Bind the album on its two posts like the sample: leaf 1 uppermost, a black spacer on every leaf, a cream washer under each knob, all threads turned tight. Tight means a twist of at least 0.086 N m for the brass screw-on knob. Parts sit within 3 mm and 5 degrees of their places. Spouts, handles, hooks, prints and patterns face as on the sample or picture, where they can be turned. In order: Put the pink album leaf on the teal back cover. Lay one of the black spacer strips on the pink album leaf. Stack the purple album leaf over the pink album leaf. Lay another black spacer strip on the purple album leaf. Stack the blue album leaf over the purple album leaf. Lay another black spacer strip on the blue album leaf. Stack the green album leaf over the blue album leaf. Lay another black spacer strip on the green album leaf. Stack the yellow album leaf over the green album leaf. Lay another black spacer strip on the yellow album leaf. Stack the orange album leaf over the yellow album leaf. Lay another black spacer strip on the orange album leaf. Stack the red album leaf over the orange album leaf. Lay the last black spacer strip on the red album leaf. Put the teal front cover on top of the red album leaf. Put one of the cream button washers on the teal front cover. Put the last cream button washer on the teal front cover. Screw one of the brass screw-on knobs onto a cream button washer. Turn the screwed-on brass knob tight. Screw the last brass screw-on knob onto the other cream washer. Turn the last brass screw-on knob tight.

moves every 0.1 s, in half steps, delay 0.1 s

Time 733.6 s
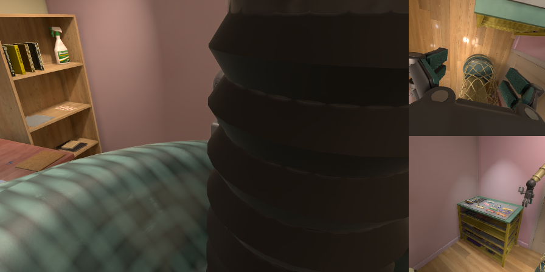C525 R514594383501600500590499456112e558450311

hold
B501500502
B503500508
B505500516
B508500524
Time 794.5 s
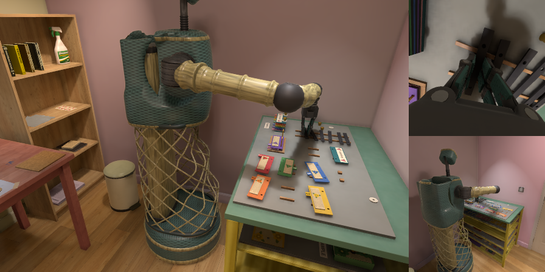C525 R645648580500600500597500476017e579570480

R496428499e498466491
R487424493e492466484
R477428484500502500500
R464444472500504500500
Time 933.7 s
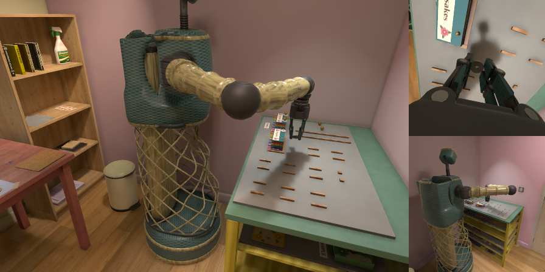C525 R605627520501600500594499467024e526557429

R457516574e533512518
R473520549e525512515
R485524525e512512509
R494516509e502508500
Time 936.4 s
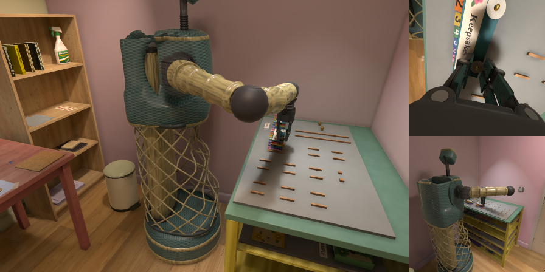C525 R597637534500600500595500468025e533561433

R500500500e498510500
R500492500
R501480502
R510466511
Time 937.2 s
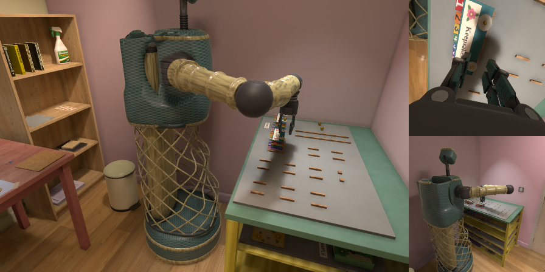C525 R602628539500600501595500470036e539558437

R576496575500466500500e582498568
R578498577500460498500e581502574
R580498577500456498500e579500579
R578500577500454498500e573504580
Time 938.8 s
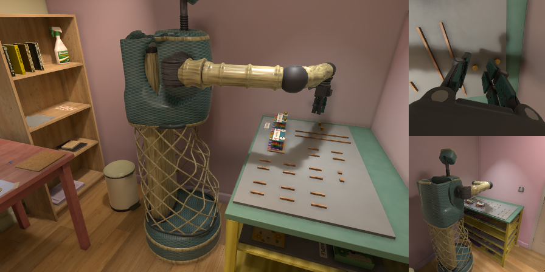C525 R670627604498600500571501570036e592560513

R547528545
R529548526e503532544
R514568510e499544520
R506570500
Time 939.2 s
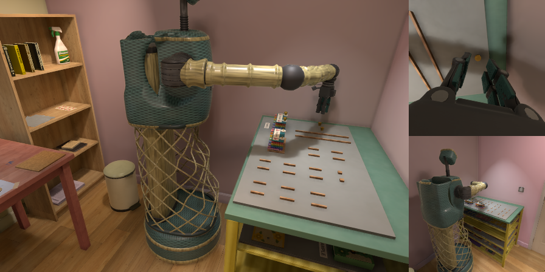C525 R680632615499600499571501570036e595563530

R500556498
R498528500
R498512500
hold
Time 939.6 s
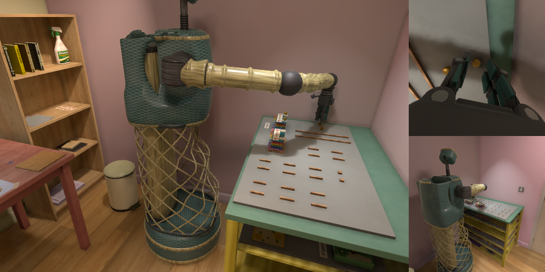C525 R681644615499600499571501570036e595569532

hold
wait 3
R500498500
hold
hold
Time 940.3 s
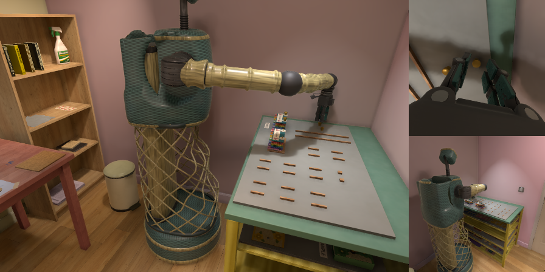C525 R681644615500600500571500570036e595569532

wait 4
R498504500500500500493
R498510500
R498518500e499516498
R498522500
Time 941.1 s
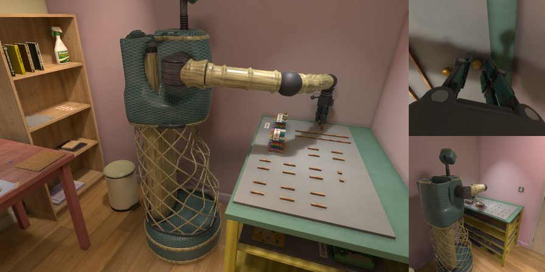C525 R681645615500600500571500570029e595570531

R498520500
R500512500
hold
R500504500
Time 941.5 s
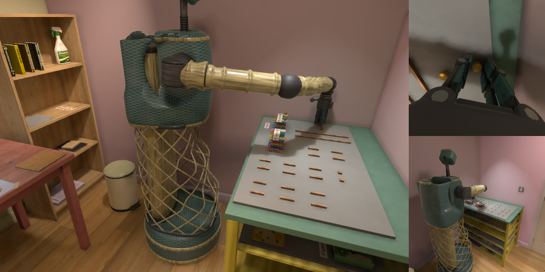C525 R680649615500600500571500570029e595572531

hold
hold
R500498500500500500480
hold
hold
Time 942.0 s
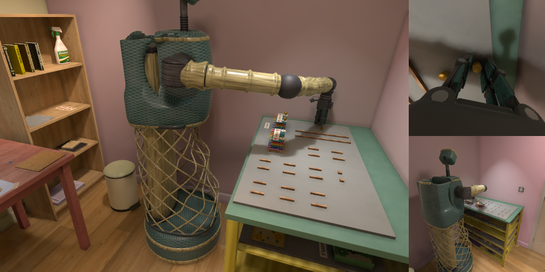C525 R680649615500600500571500570029e595572532

hold
hold
hold
hold
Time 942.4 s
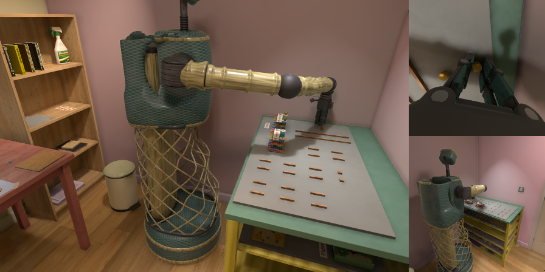C525 R681649615500600500571500570016e595572532

hold
hold
hold
R500488500
R500470502
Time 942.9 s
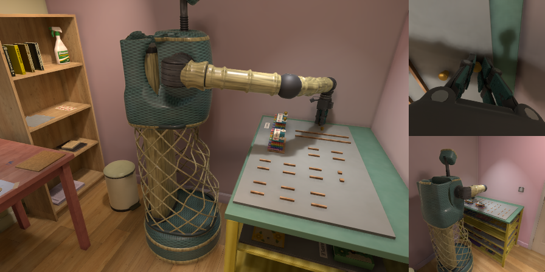C525 R680649615500600500571501570016e595572532

R500442502e500472492
R498420500e499464487
R495412497e498456483
R491418494
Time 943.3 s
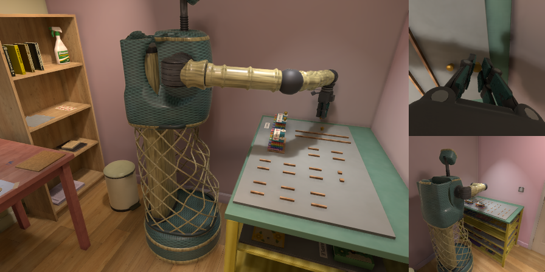C525 R680636615500600500571500570016e595567530

R477440484
R460460470e489478437
R439482454502498500500e483494411
R424494440501494502500e477494400
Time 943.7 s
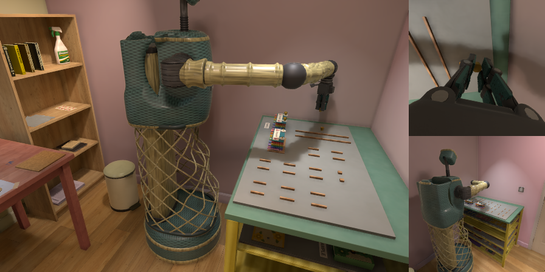C525 R674625610501600500571500570016e594559522

R417498434500478502500
R415500436500462502500e466498397
R415502438500444502500e466506405
R418502439499430504500e464506413
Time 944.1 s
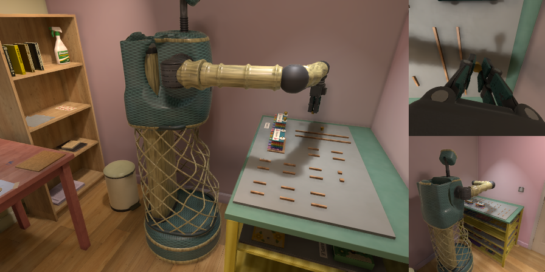C525 R656624596501600500555499583016e588557499

R422502441500424502500e462498421
R419506443500424502500e460498422
R422500441500422502500e457502423
R424496440500422502500e454498427
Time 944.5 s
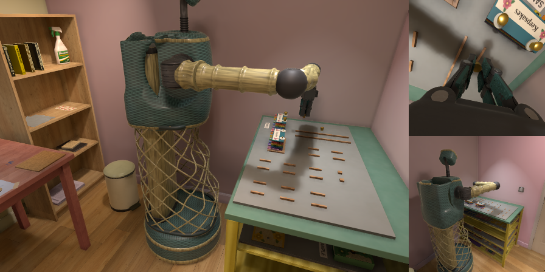C525 R639624584501600500503500600016e580557481

R422504441500422502500e454500429
R422502441500424502500e448500427
R420498439500428502500e445494431
R416506440498434501500e443504432
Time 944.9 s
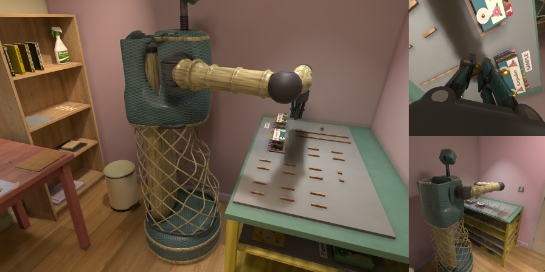C525 R623624571501600500449500586016e569556465

R424508442500450502500e442502436
R434514451500470502500e449506446
R454522468500486502500
R477522484
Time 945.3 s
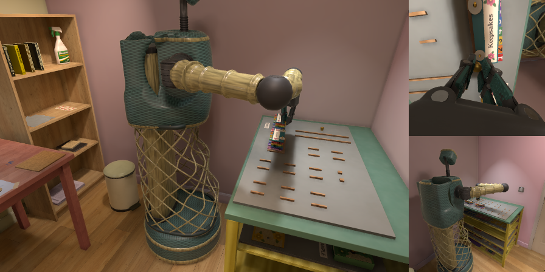C525 R607626559501600500425500566016e557557451

R491520494
hold
hold
hold
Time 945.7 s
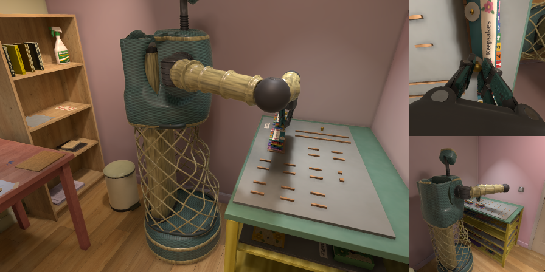C525 R605629558500600500424500565016e554558449

hold
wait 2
R500500502
R500504502
R501508502
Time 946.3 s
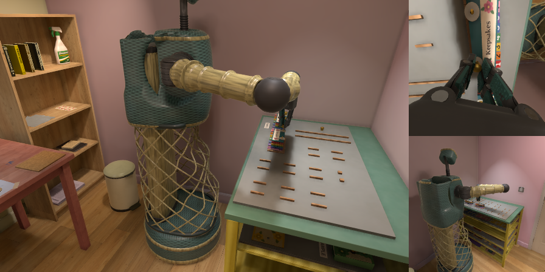C525 R605629558500600500424500565016e554558449

R502508500
R500508500
R498508501
R500508502
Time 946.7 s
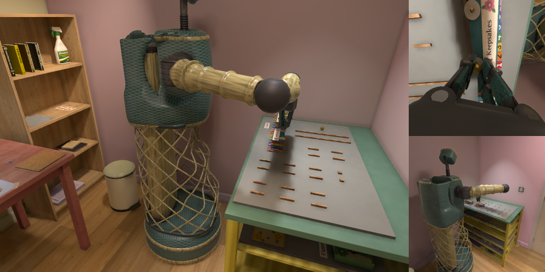C525 R606631558500600500424500565016e554559449

R500508500500498500500
R500506500
hold
hold
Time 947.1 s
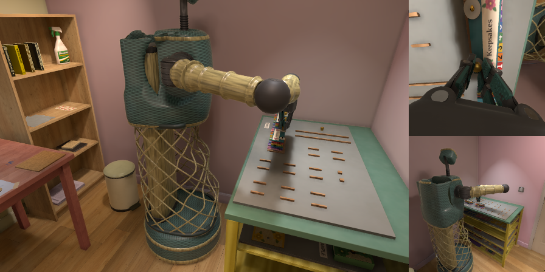C525 R606632558500600500423500564016e555560449

R500502500500518500500e500504500
R500502500500540500500
R500502500500568500500
R500502500500592500500
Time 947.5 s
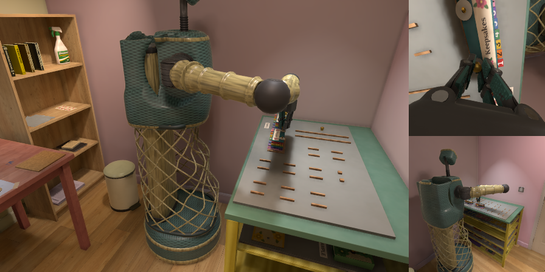C525 R605632558500600500438500579016e555560449

R500502500500602500500
R500502500500604500500
R500502500502604500500
R500502500502604500500
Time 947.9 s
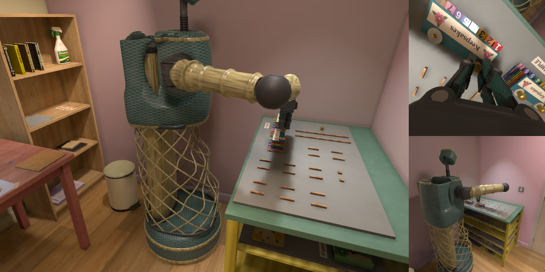C525 R605632558500600500499500600016e555556449

R500502500500602500500
R500502500500602500500
R500502500500604500500
R500502500500604500500
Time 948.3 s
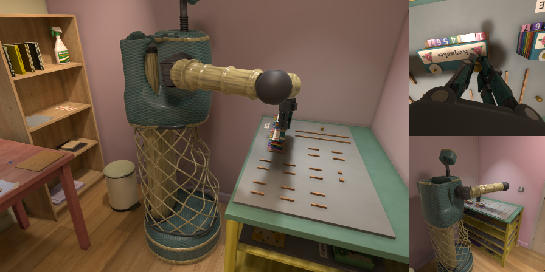C525 R605632558500600500576500565016e555553450

R500502500500604500500
R500502500500604500500
R500502500502602500500
R500502500502602500500
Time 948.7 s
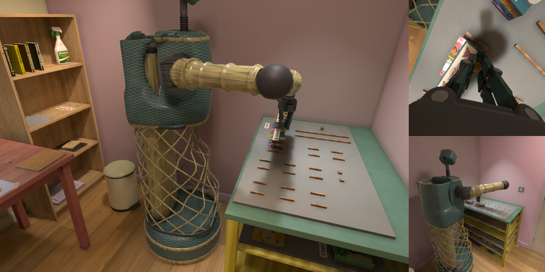C525 R605632558500600500600500494016e556548451

R500502500500604500500
R500502500500604500500e493598486
R500502500500602500500e484678480
R501504496500614500500e485646486
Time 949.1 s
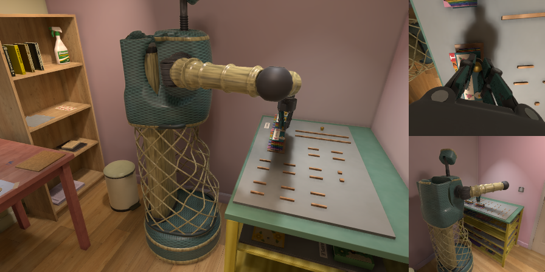C525 R605632558500600500573500431016e556550450

R500504498502624500500e489578493
R500502502500618500500e496530499
R500502502500606500500e498514500
R501502502502604500500e498512500
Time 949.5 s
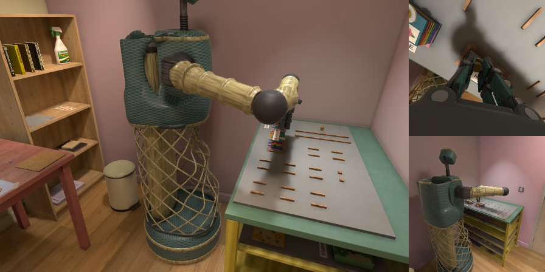C525 R605632558500600500496500400016e554569449

R502502500500604500500e498516500
R500502500500602500500
R500502500500602498500e498514501
R500502500500604500500
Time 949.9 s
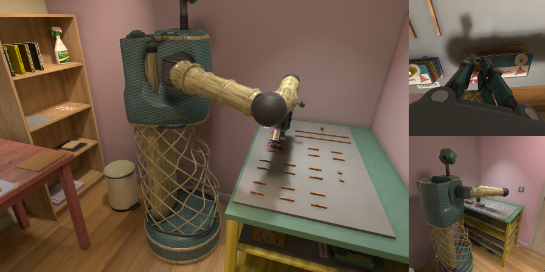C525 R605632558500600500428500431016e553571449

R500502500500604500500e500516502
R500502500500598500500
R500502500500590500500e498512500
R500502500500562500500
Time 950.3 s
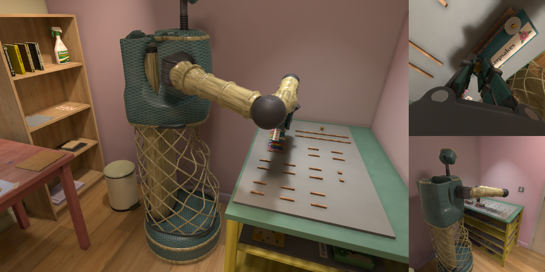C525 R605632558500600500400500498016e553574449

R500502500500526500500
hold
hold
R500500500500500500500
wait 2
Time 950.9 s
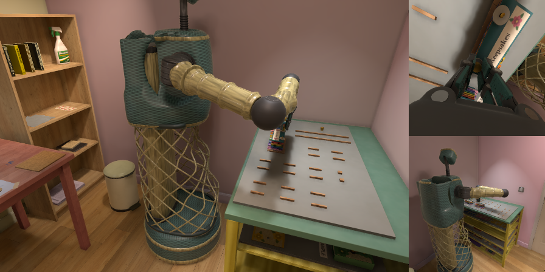C525 R605632558500600500402500518016e553575449

hold
R500502500500480500511
R500502500500458500500e500498500
R500502500500432500500
R500500502500410500500e500490498
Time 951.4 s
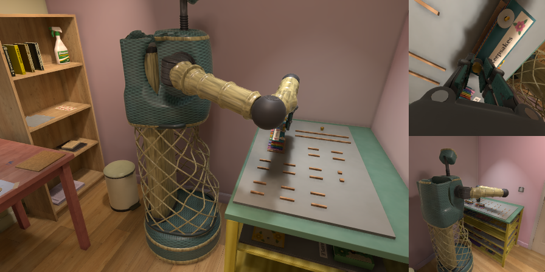C525 R605633558500600500400500504026e553574449

R500498502500400500500e500490498
R500500502500400500500e500490498
R502500500500400500500e502488500
R500500500500400500500e500492500
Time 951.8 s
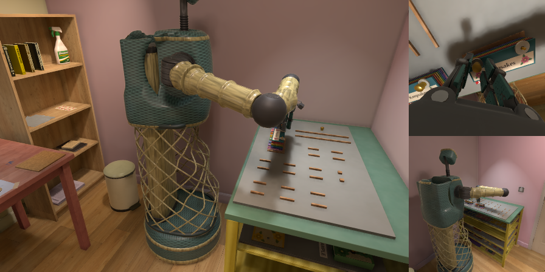C525 R605633558500600500422500438027e553572449

R500498500500398500500e500492500
R500500502500398500500e502490500
R500500502500400500500e502490500
R500498500500400500500e502488500
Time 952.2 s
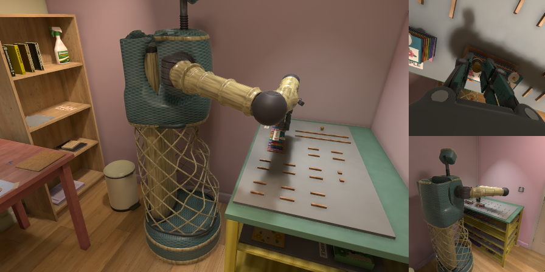C525 R605633558500600500486500401027e554570449

R500498500500398500500e500492500
R500500500500398500500
R500500502500400498500e501490502
R500502502498400500500e502498500
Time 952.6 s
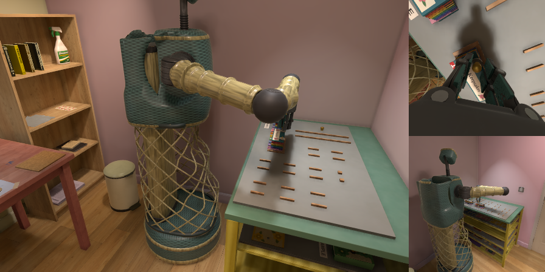C525 R606632558500600500558501418027e554567449

R500498500498398500500
R500498500500398500500e502486500
R500498502500400500500e500496500
R500500502500400500500e500498500
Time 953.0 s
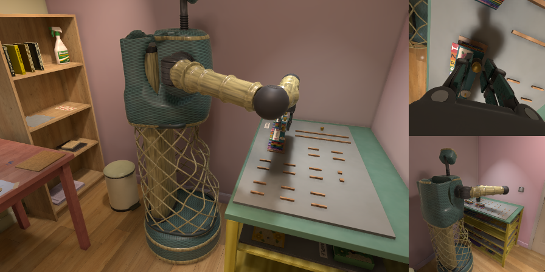C525 R606633558500600500598500480027e554565449

R502498500500398500500e502488500
R498502500500398500500e500492500
R500498500500400500500e500494500
R500496500500400500500e501494502
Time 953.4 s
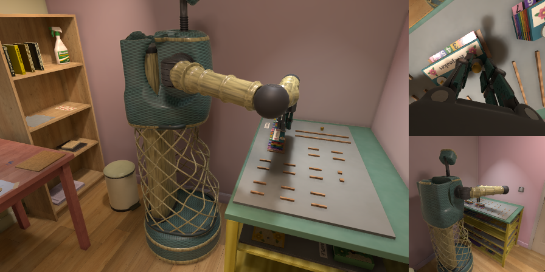C525 R605633558500600500585500553027e554564449

R500502502500398500500
R501500502500398500500e502488500
R500500502500400500500e500498500
R500498500500400500500e499496498
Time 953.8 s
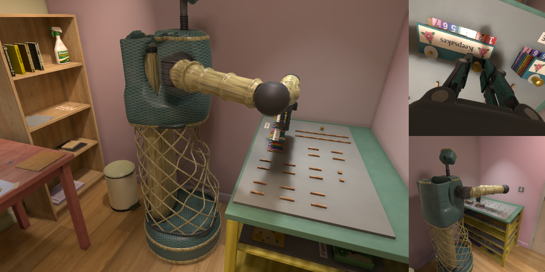C525 R606633558500600500525500597027e555562449

R500498500500398498500e500488500
R498502501500398500500e500496500
R500496500500402500500e500492500
R500500500500406500500e501492502
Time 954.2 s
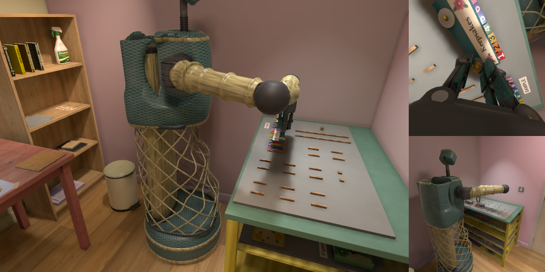C525 R605632558500600500452500588027e555561449

R500502502498426500500
R501498502500462500500
R500500502500490500500e500504498
R500498500e498508500
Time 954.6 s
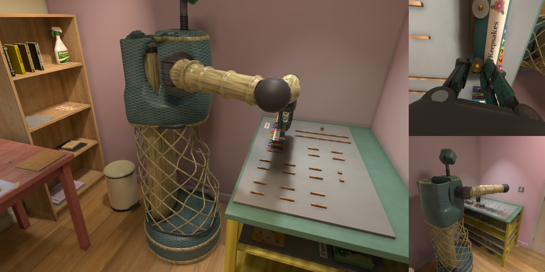C525 R606633558500600500415500552027e555559449

hold
hold
hold
hold
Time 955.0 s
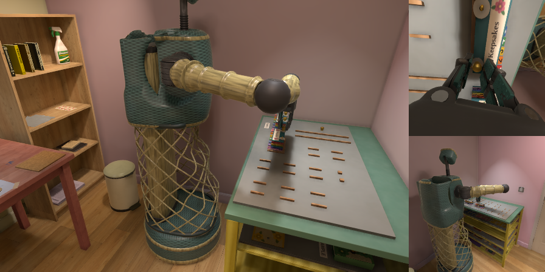C525 R606632558500600500415500552027e555560449

hold
R500502502
hold
R500500500
hold
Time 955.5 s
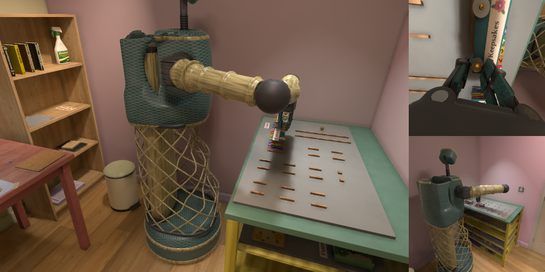C525 R606633558500600500415500552027e555560449

R500500500500502500480
R500500502500516500500
R500500502500536500500e500504500
R500500500500564500500
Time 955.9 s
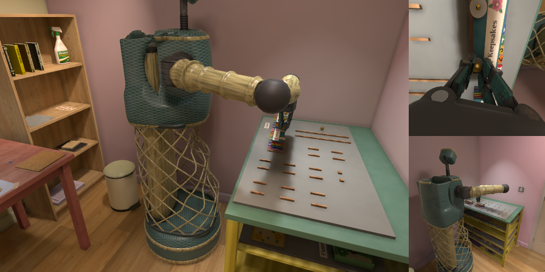C525 R606633558500600500419500559017e555560449

R500498500500588500500
R500500502500598500500
R500500502500600500500
R500500502500602500500
